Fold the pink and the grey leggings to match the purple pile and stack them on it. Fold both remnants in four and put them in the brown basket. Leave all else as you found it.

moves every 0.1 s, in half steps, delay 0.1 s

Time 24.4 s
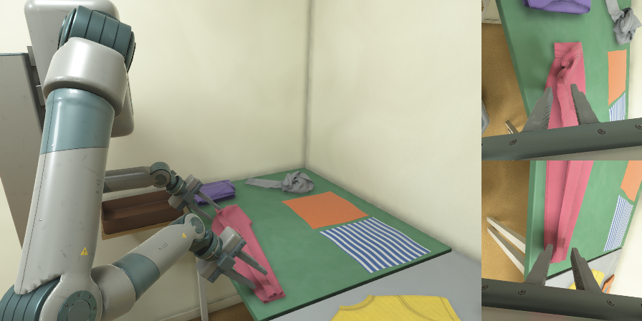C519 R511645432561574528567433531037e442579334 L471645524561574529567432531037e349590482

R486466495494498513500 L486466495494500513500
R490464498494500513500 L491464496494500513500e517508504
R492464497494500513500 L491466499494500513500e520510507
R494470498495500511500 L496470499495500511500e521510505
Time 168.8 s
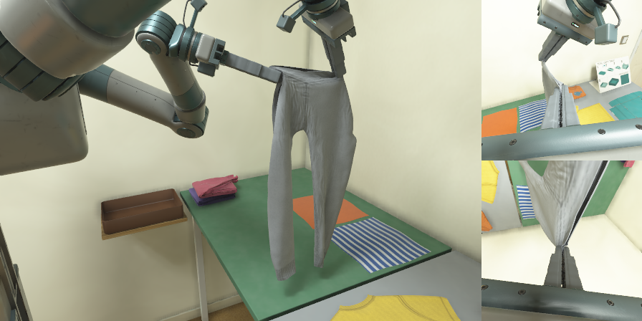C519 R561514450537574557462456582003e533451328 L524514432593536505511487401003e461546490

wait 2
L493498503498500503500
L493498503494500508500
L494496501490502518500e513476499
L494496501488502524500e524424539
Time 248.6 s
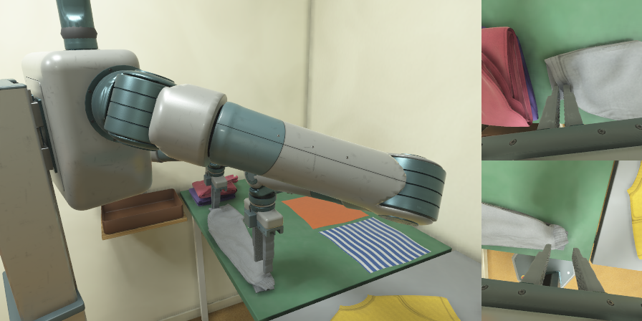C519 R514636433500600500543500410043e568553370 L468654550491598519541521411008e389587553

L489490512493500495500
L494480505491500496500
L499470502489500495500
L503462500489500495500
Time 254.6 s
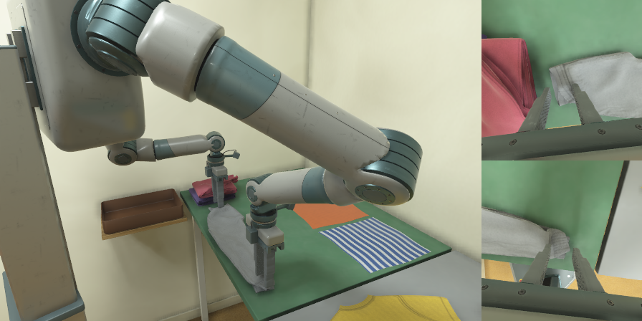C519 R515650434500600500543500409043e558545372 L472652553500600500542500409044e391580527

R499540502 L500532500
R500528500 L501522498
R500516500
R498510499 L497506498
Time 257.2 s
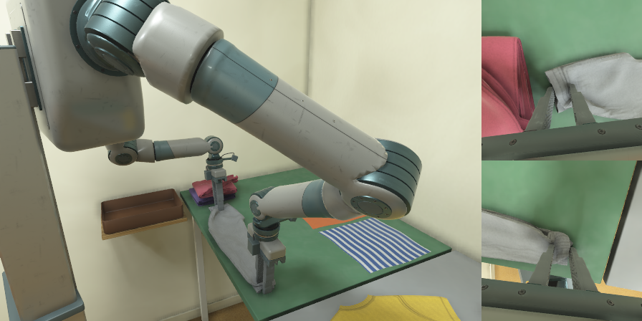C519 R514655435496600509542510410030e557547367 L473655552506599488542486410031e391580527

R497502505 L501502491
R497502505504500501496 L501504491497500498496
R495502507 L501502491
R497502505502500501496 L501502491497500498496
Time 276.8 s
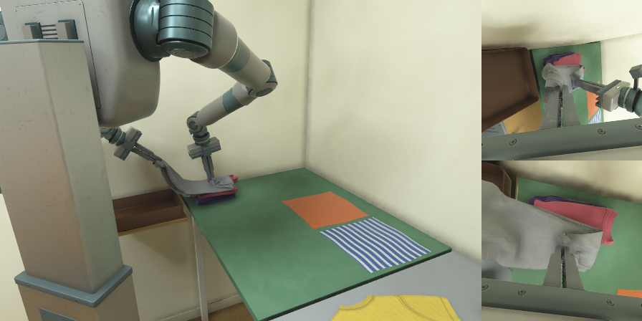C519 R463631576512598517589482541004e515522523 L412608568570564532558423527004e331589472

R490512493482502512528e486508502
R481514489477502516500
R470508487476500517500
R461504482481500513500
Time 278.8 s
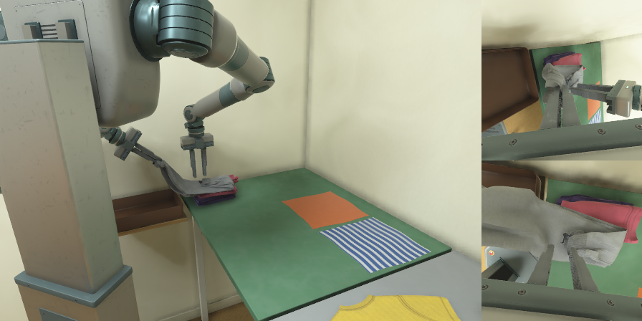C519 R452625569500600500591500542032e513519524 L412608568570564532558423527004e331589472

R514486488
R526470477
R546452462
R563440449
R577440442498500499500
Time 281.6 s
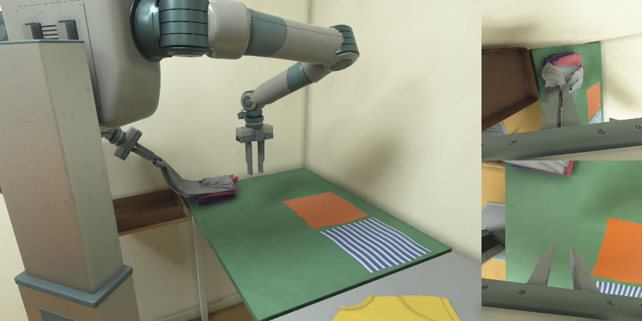C519 R511608533500600500591500542032e567500485 L412607568570564532558423527004e331589472

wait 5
L506488502499498502500
R498498499 L517474507498498503500
L531458515497500508500
R498498499 L544448521495500511500
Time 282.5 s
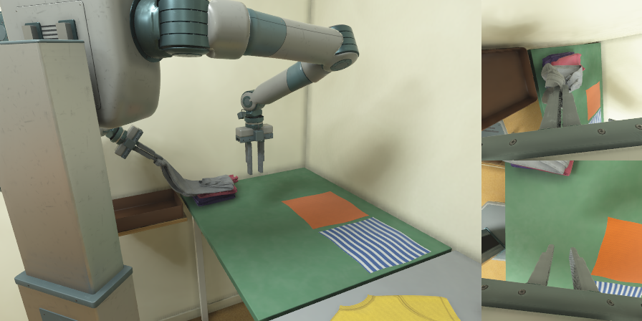C519 R511608533501600500591500542032e567500485 L414605569569565532559424528004e333589475

L555446526494500513500e562504590
L561450528492500514500e571502594
L564458530492500514500
L567466530491500516500
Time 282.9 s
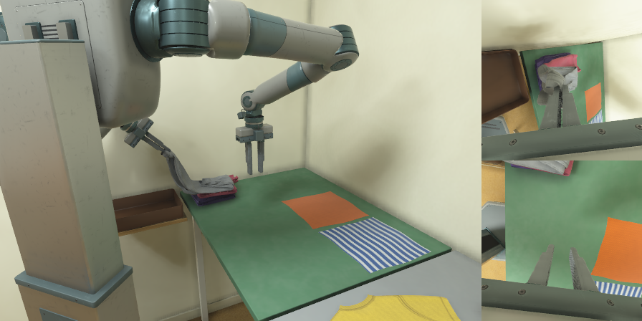C519 R511608533501600500591500542032e567500485 L423597573564571529565430530004e342590489

L570472532493500517500
L574478534493498517500
L575482536493498517500
L575488536492498519500
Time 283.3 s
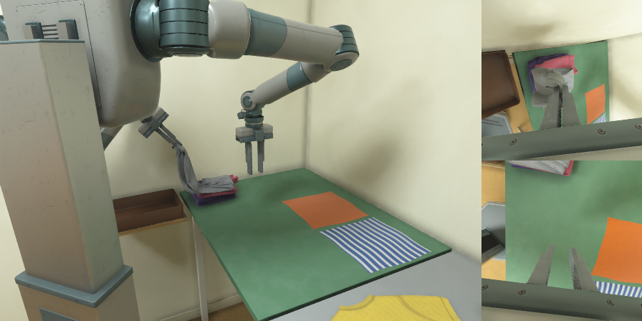C519 R511608533501600500591500542032e567500485 L435594579557578526571437533004e355588503

L576496534492500519500
L576504534491500520500
L575514533491500520500
L574520534491500520500
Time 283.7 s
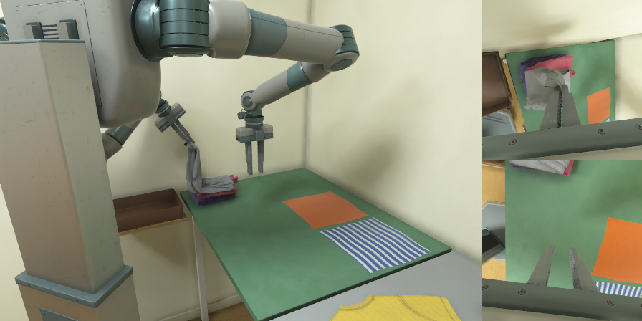C519 R511608533500600500591500542032e567500485 L447594584548585522577447536004e368583515

L570526532491500520500
L569528531492500519500
L565534529492500519500
L564542528493500517500
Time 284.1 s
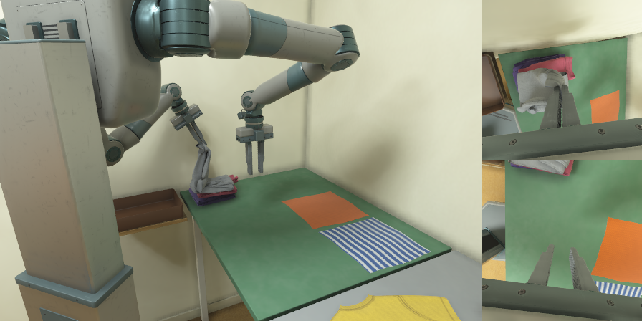C519 R511608533500600500591500542032e567500485 L458599590539590517582457538004e380577523

L559550527494500515500
L556556525494500515500
L550560523494500515500
L547562521495500514500
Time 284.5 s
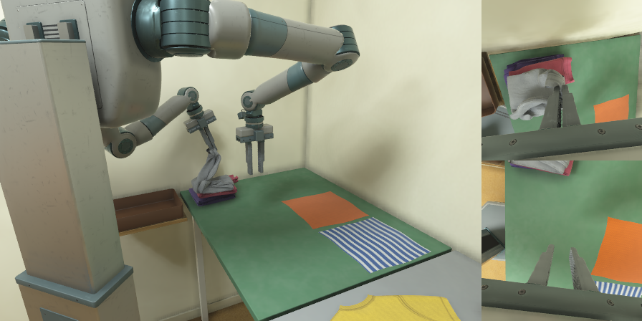C519 R511608533500600500591500542032e567500485 L468608594531594514585466540004e390572527

L541566519496500512500
L536568518496498509500
L531568512497500508500
L524564512497500508500
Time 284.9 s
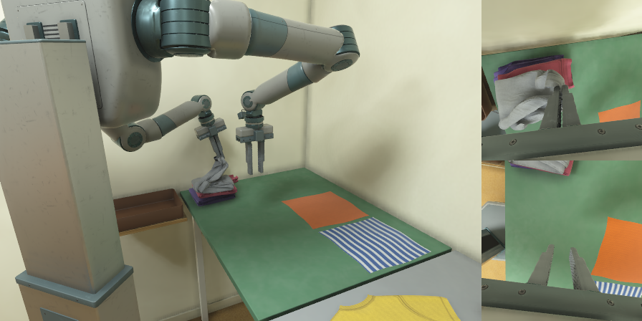C519 R511608533500600500591500542032e567500485 L474619597525596511587472541004e398567530

L517554507498500506500
L511542505499500504500
L506526502
L501512498500500503500
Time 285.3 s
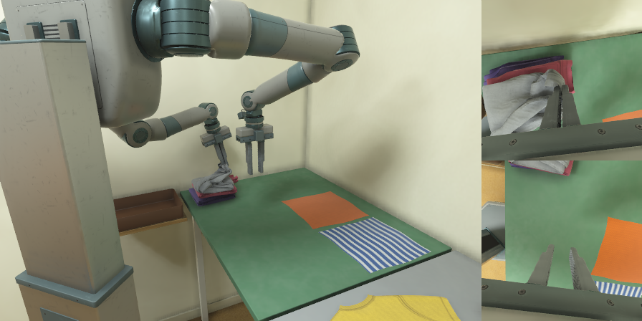C519 R511608533500600500591500542032e567500485 L477627599523597510588475541004e402565531

hold
hold
hold
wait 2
L496498499
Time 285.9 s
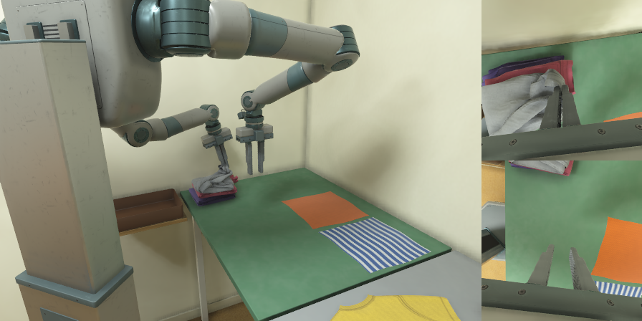C519 R511608533500600500591500542032e567500485 L477627599522597510588476541004e402564531

L494498501
hold
hold
hold
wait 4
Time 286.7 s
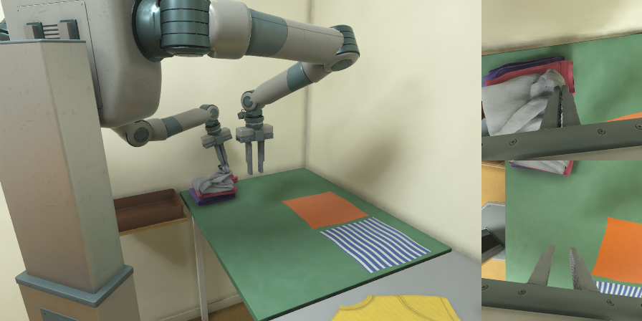C519 R511608533500600500591500542032e567500485 L477627599522597510588476541004e402564531

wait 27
L501508498500500500509
L507516500498500499526
L518516505501500496500
L528508510502500494504
L537502514503500492500
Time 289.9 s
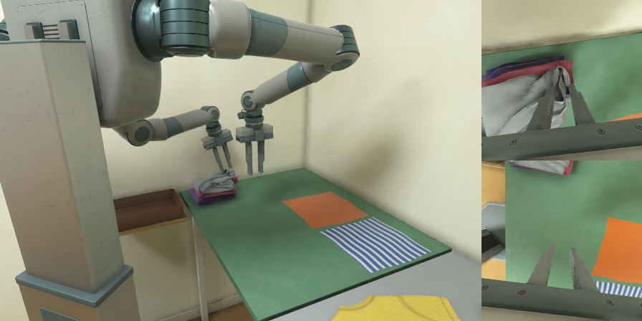C519 R511608533500600500591500542032e567500485 L479630599523597510588475541034e404563531

L540500516504500491500
L545502517
L545504517505500493500
L540502516505500493500
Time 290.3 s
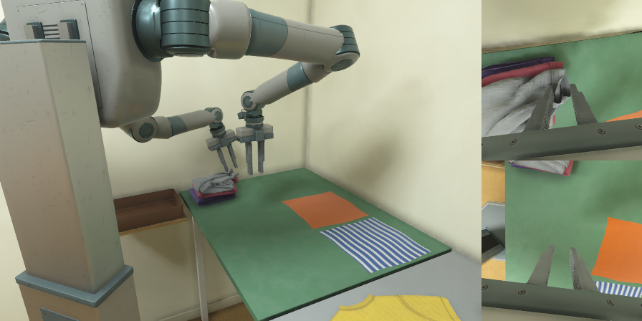C519 R511608533500600500591500542032e567500485 L486630602527596512587471540034e409558533

L534504511506498492503
L521496508
L510490502502500494500
L502476501
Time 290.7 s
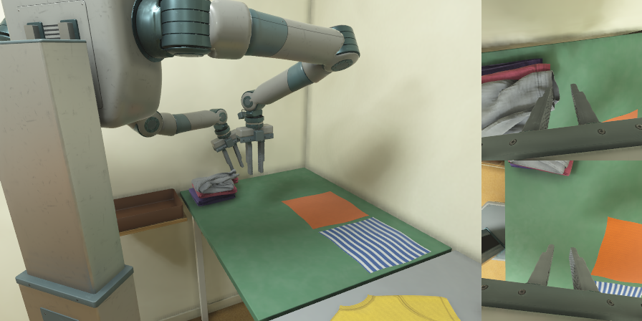C519 R511609533500600500591500542032e567500485 L491631604530594514585467540037e412556534

L497462498501500498505
L492452497
L489446495500500500504
L489450495
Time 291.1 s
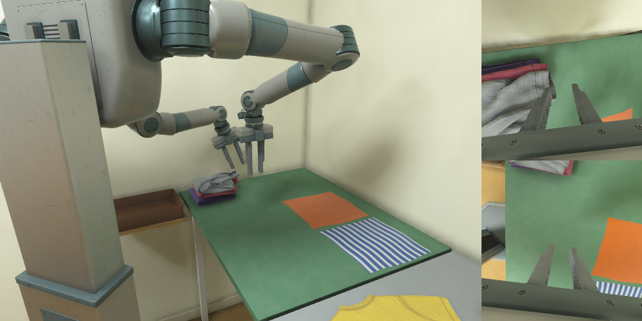C519 R511608533500600500591500542032e567500485 L491626604531594514585466540046e410557533

L487458494499500502506
L484466491497500505500
L480474491496500509506
L474478489494500513500
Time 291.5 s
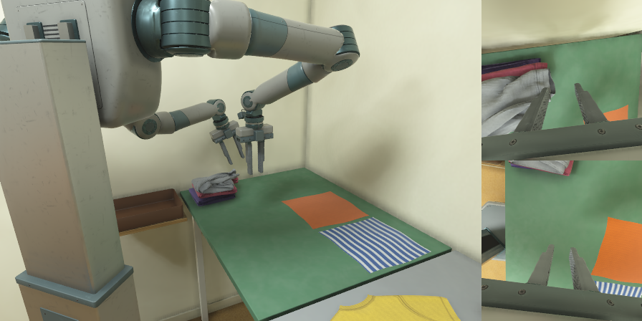C519 R511608533500600500591500542032e567500485 L489620603529595513586468540058e409558534

L467482484494500513506
L461484482494500513500e491494513
L454488478494500513506
L450488477494500515500
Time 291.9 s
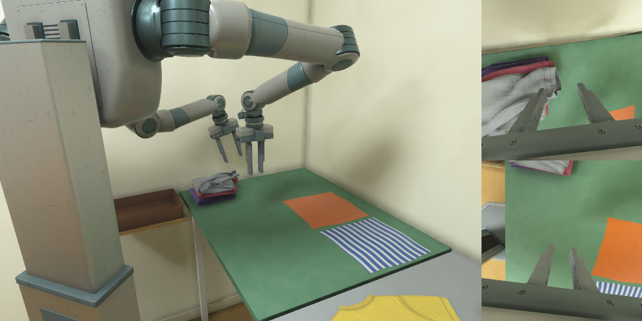C519 R511608533500600500591500542032e567500485 L485617601523597510588475541070e408558535

L448492476492500514500
L462494481
hold
hold
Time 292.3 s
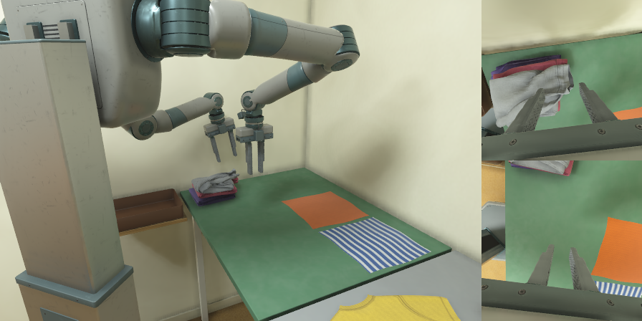C519 R511608533500600500591500542032e567500485 L478616598516598507589482542070e405559534

hold
hold
L476498493499500504500
L456500486497500508497
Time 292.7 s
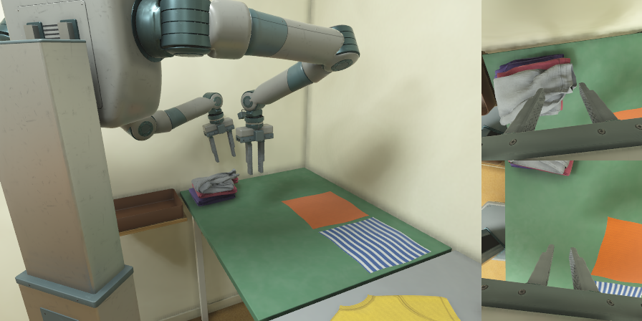C519 R511608533500600500591500542032e567500485 L477616598516599507589483542070e405559534

L442504481496500512500
L439510479494500513500
L444512478494502513500
L449516482494502513500
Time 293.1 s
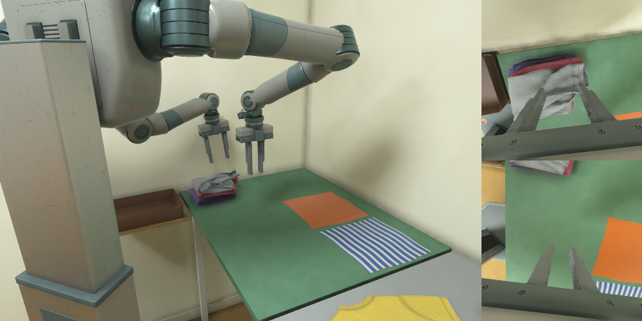C519 R511608533500600500591500542032e567500485 L469617595509599504590490542067e401562534

L455520483495500514500
L463522486495500514500
L470526487495500511500
L476532488496500509500
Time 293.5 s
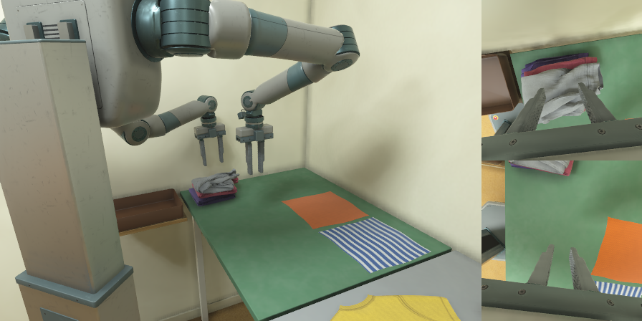C519 R511608533500600500591500542032e567500485 L463621593502600501591497542067e399563533

L484540489
L489546488
L496536485
L501522481
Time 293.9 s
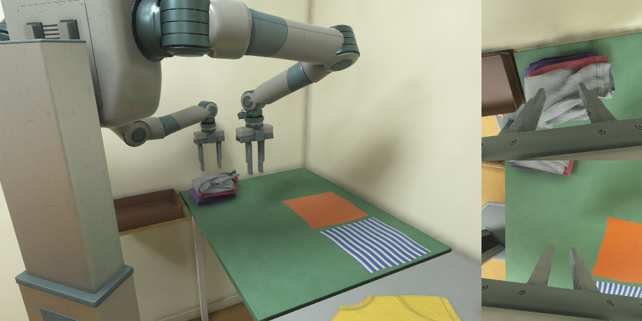C519 R511608533500600500591500542032e567500485 L461628591500600500591500542067e399565532

L508508471
L513502460
L519498452
L522496447
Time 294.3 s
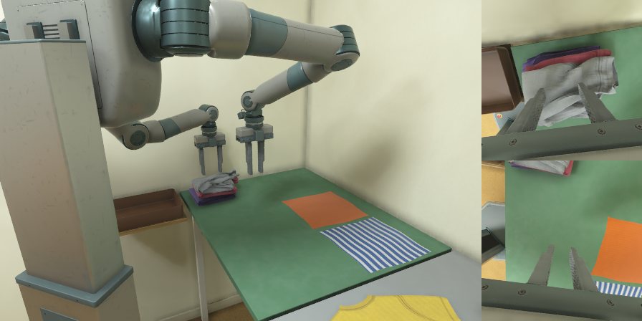C519 R511608533500600500591500542032e567500485 L463629586500600500591500542067e400567529

L522498444
L522498444
L522498444
L523500443
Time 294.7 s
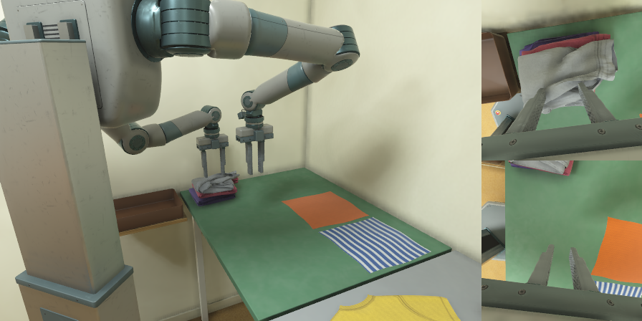C519 R511608533500600500591500542032e567500485 L467629578500600500591500542067e401570524

L522502444
L520502448e509508480
L514500459
L512496469
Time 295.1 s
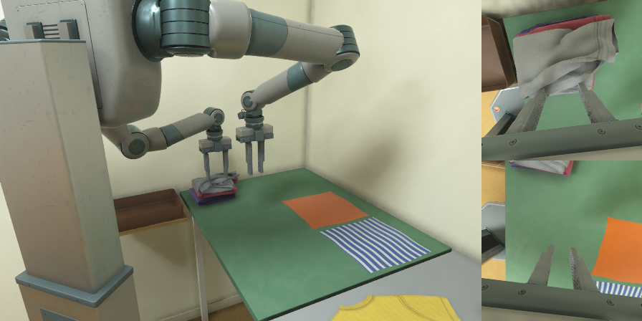C519 R511608533500600500591500542032e567500485 L471630570500600501591500542067e402572519

L507486480
L506476485
L502462490
L501450491
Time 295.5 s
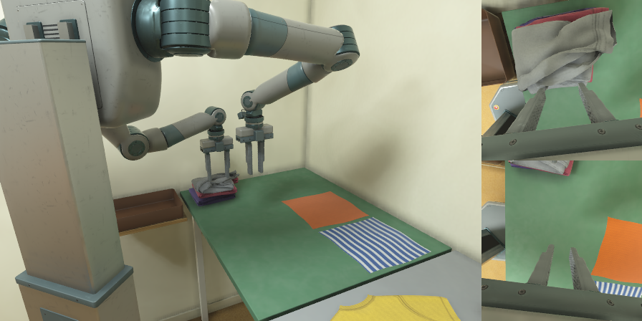C519 R511608533500600500591500542032e567500485 L472627567500600500591500542067e403572518

L501438496
L501434496
L500448497
hold
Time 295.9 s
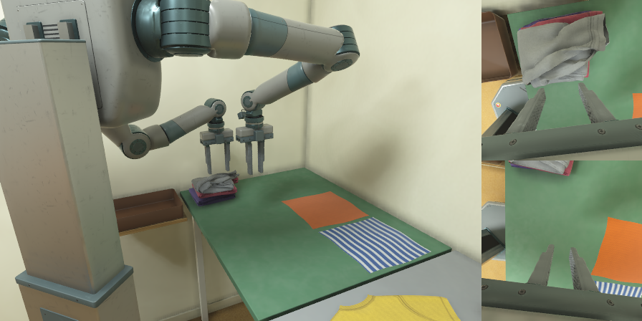C519 R511608533500600500591500542032e567500485 L473618567500600500591500542067e404571519

L498486499
hold
hold
hold
L489498516
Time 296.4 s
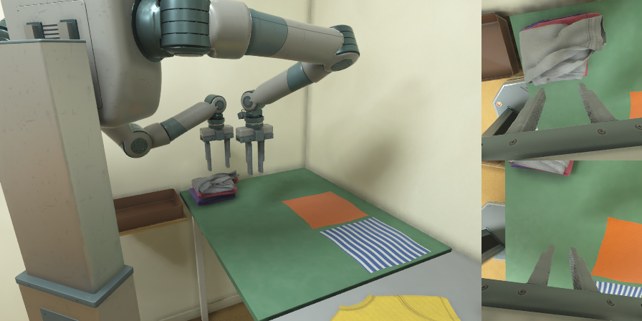C519 R511608533500600500591500542032e567500485 L473616567500600500591500542067e405571519

L480500535
L473502552
L471504558
L473506557
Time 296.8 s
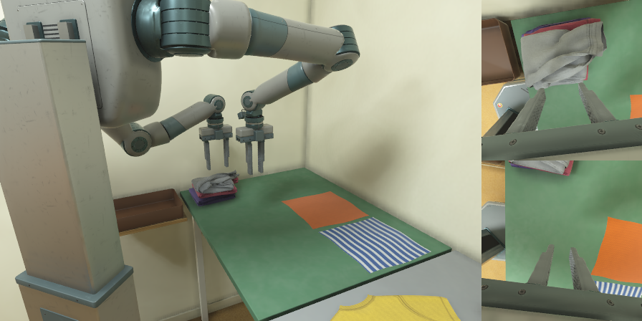C519 R511608533500600500591500542032e567500485 L470617572500600500591500542067e403569523

L474508555
L474510550500500500500
L474512550
L474514548
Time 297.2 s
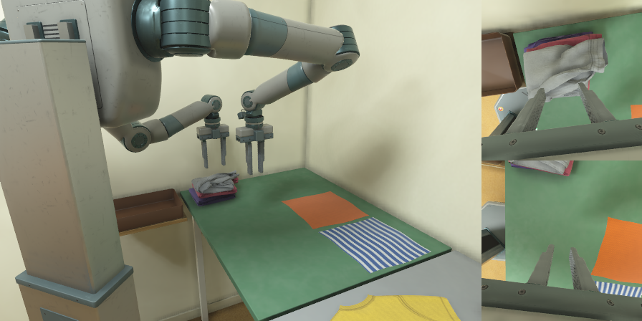C519 R511608533500600500591500542032e567500485 L466618581500600500591500542067e402567528

L475518546
L475524546
L476532544
L480542535
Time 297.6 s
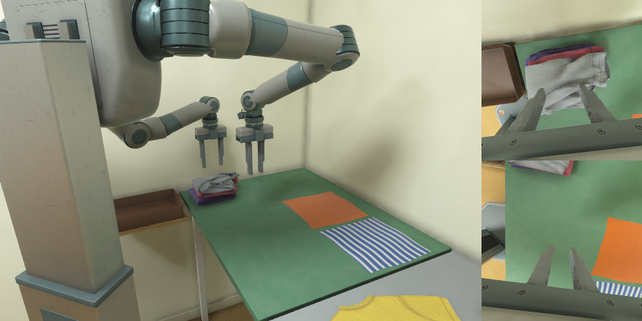C519 R511608533500600500591500542032e567500485 L463622588500600500591500542067e400565531

L486548524
L492552511
L496550499
L502536487
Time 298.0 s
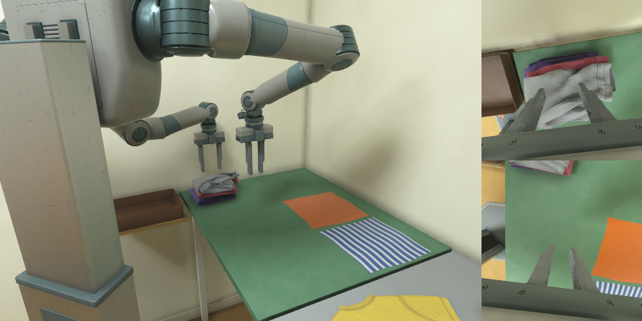C519 R511608533500600500591500542032e567500485 L461629592500600500591501542067e400564532

L508518474
L516504460
L521498446
L525496437e507518473
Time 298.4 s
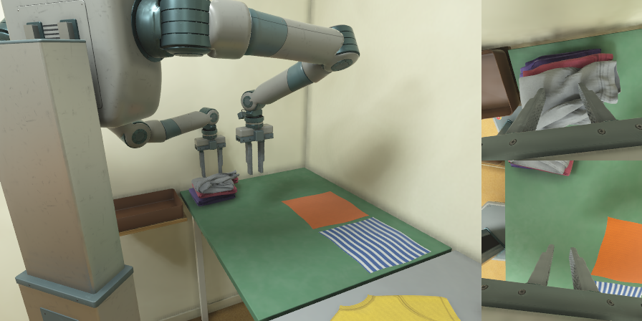C519 R511608533500600500591500542032e567500485 L463633588500600500591500542067e401566529

L526494435500500500497
L528496432498500499509
L530498433
L530500433
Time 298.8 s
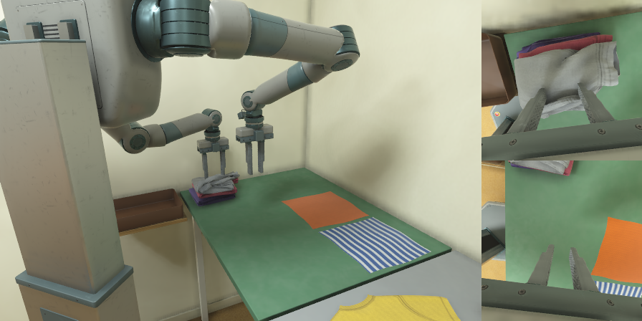C519 R511608533500600500591500542032e567500485 L467632579500600500591500542066e402570523

L528502439500500500500
L522500452
L514498466
L504486481
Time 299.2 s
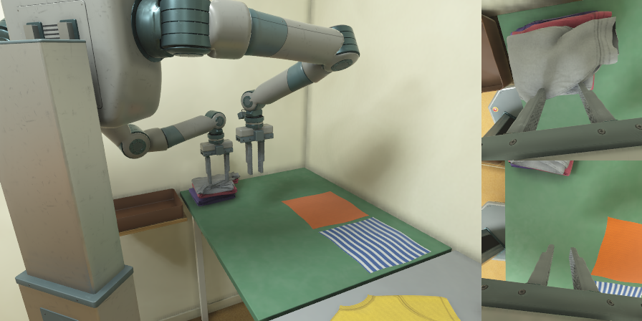C519 R511608533500600500591500542032e567500485 L472633570500600500591500542066e404572518

L498474489
L495456494
L493442495
L491428496
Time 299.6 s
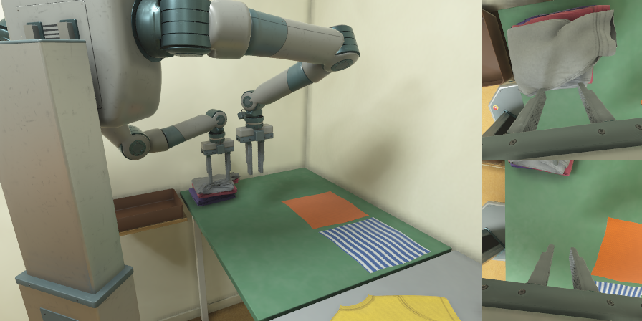C519 R511608533500600500591500542032e567500485 L472629568500600500591500542066e404572518

L489422495
L491438496
hold
hold
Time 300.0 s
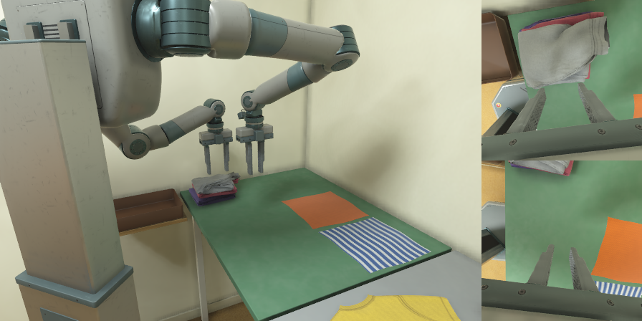C519 R511608533500600500591500542032e567500485 L471618567500600500591500542066e404572519

hold
hold
hold
B500500497
